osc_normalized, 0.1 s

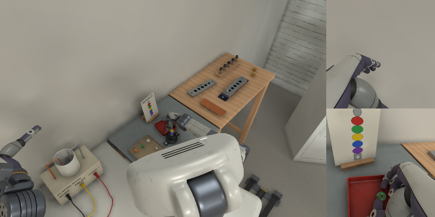R 481 -624 8, 34 14 -93, 56 -83 8, 13, tips 18 27 107, 18 66 108, 6 45 65, -10 41 58, -22 41 53. L 555 24 621, 51 -86 -3, -85 -50 -16, 96, tips 15 12 123, 21 -106 124, 4 -106 125, -13 -107 122, -28 -104 102. Base. Camera 22 145 1098, 37 -58 -73, -85 -53 0

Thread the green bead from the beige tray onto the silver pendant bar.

[0.000, 0.000, 0.000, 0.000, 0.000, 0.000, 0.71, 0.000, 0.000, 0.000, 0.000, 0.000, 0.000, 0.000, 0.000, 0.000, 0.000, 0.000, 0.000, 0.000, 0.000, 0.000, 0.000, 0.000, 0.000, 0.000, 0.000, 0.000, -1.00, 0.000, 0.000, 0.000, 0.000, 0.000, 0.000, 0.000, 0.000, 0.000, 0.000, 0.000, 0.000, 0.000, 0.000, 0.000, 0.000, 0.000, 0.000]
